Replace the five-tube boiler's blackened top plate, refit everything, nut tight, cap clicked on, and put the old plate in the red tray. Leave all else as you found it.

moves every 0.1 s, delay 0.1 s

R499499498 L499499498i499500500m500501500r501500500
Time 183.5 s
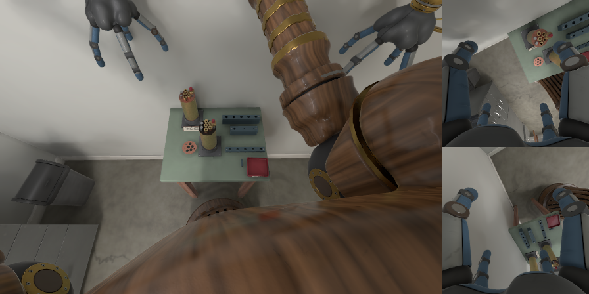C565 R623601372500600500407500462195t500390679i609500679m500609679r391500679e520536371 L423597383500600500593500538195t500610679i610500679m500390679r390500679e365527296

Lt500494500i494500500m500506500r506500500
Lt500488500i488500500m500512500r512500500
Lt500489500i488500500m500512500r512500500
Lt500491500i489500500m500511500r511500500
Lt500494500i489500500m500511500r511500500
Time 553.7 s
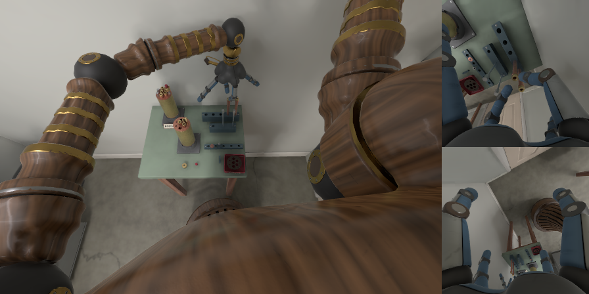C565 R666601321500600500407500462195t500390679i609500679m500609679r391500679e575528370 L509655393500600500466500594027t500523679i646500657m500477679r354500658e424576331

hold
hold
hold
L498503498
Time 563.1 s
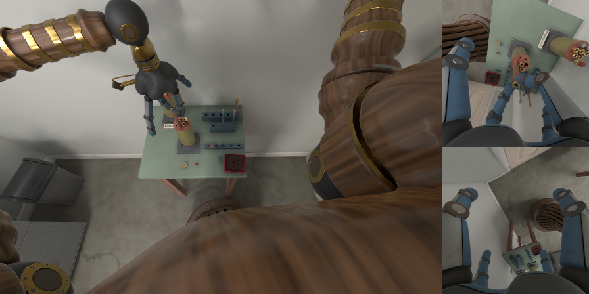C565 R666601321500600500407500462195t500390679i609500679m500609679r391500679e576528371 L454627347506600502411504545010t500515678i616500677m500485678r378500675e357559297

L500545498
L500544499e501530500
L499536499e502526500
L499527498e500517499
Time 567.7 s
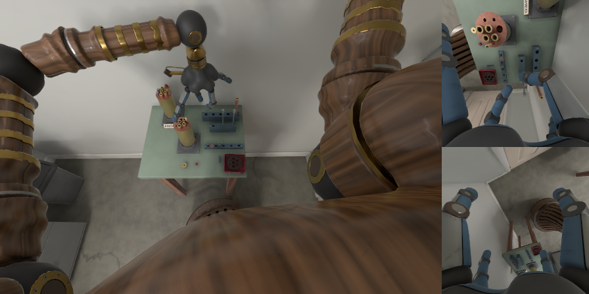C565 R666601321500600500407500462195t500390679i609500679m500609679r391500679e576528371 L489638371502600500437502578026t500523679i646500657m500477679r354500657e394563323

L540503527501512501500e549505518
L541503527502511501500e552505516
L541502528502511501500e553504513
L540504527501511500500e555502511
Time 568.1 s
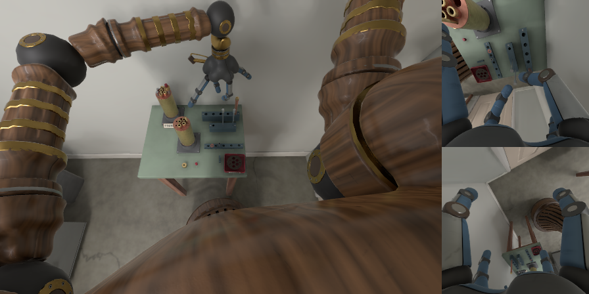C565 R666602321500600500407500462195t500390679i609500679m500609679r391500679e575528370 L506640383501600499452501588026t500523679i646500657m500477679r354500657e416565330

L536513524501512500500e553508508
L530519521502513500500
L517527512502511500500
L505531504502508500500
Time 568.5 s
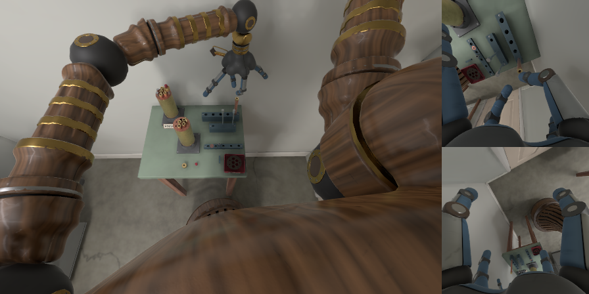C565 R666601321500600500407500462195t500390679i609500679m500609679r391500679e575528370 L519646392500600499467501595026t500523679i646500657m500477679r354500657e434569333

L499525499502505500500
L498515498
L498506499501501499500
hold
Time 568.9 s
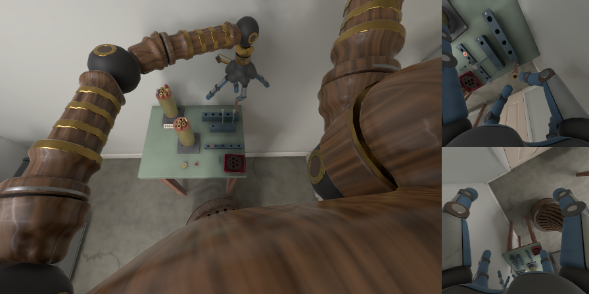C565 R666601321500600500407500462195t500390679i609500679m500609679r391500679e575528370 L520655393500600500474500597026t500523679i646500657m500477679r354500657e435572332

hold
hold
hold
hold
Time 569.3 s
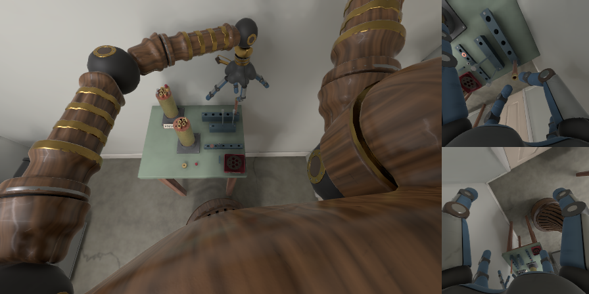C565 R666601321500600500407500462195t500390679i609500679m500609679r391500679e575528370 L519656393500600500474500597026t500523679i646500657m500477679r354500657e434573332

L499503498
L499508498
L499512498
L499514498
L499511498
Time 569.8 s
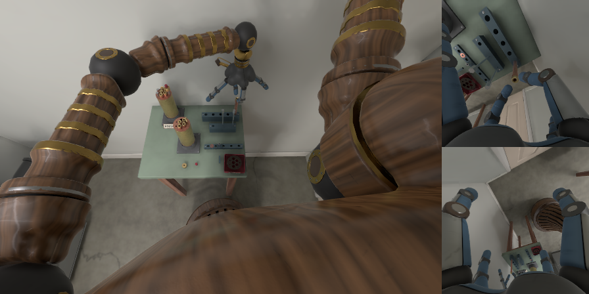C565 R666601321500600500407500462195t500390679i609500679m500609679r391500679e575528370 L519660393500600500474500597026t500523679i646500657m500477679r354500657e435575332

L499507498
L499503498
hold
hold
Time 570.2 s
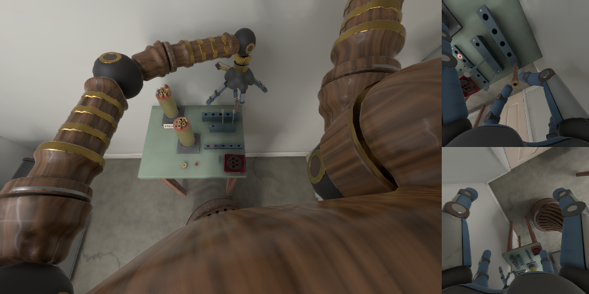C565 R666601321500600500407500462195t500390679i609500679m500609679r391500679e575528370 L519663393500600500474500597026t500523679i646500657m500477679r354500657e435576332

L498499499t500497500m500503500
Lt500495500m500506500
L498499499
Lt500495500m500506499
L499499498t500495500m500506499
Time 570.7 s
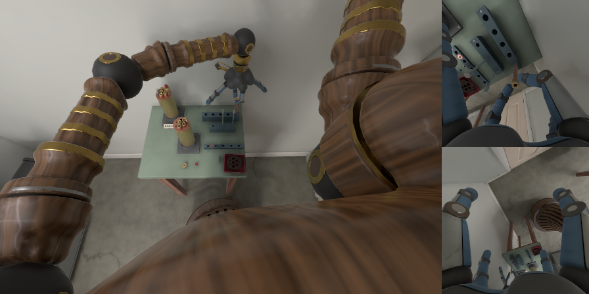C565 R666601321500600500407500462195t500390679i609500679m500609679r391500679e575528370 L519663393500600500474500597017t500519679i646500657m500482679r354500657e434576332

Lt500497500m500503500
Lt500494496i497500502m500510494r502500502
Lt500488492i493500506m500520487r505500504
Lt500483488i492500506m500527481r508500506
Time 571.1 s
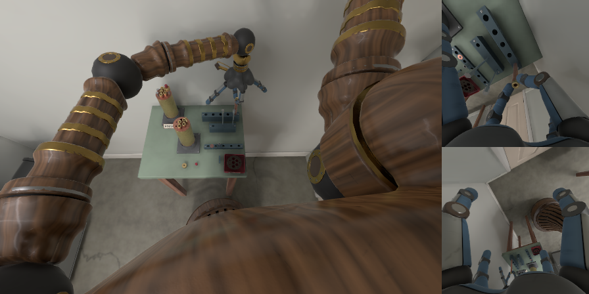C565 R666601321500600500407500462195t500390679i609500679m500609679r391500679e575528370 L519663393500600500474500597012t500516678i643500660m500485678r356500659e434576332

Li492500506m500525484r508500506
L499498498t500484490i492500506r508500506
L499492498i492500505r508500505
L500485498i492500505r508500505
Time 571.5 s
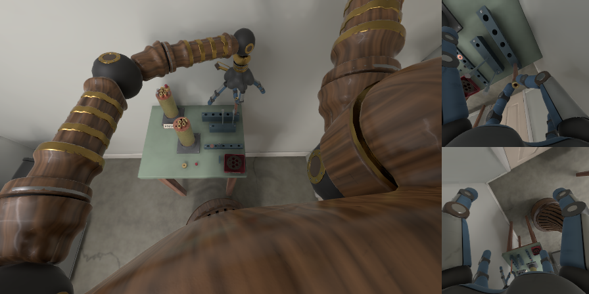C565 R666601321500600500407500462195t500390679i609500679m500609679r391500679e575528370 L519662393500600500474500597010t500515678i634500667m501485678r366500666e434576332

L500474499i492500505r508500505
L499465499i492500505r506500504
L498460498i492500504r506500504
L498460496500501500500i492500504r506500504
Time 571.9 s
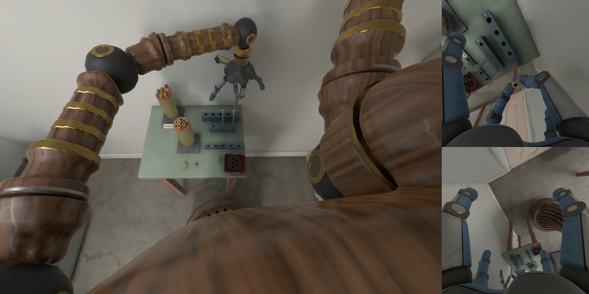C565 R666601321500600500407500462195t500390679i609500679m500609679r391500679e575528370 L519651393500600500474500597010t500515678i625500672m501485678r373500671e432569332

L494464495500503500500i493500504r507500504
L490467494499505500500i495500503m499525484r507500504
L485469492499507500500i496500502r507500503
L481470488500510500500
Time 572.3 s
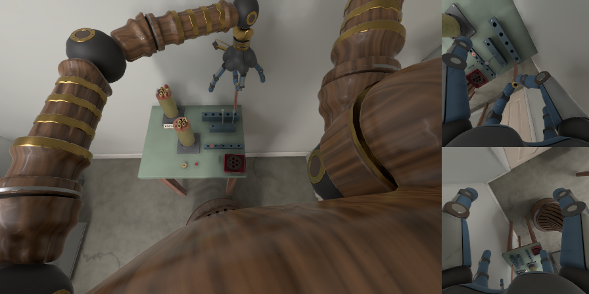C565 R666601321500600500407500462195t500390679i609500679m500609679r391500679e575528370 L516636391500600500479500598010t500515678i617500676m500486678r381500675e427561332

L475470485500513501500
L471469483500515500500
L469469482499517500500
L466470481499518500500e469490492
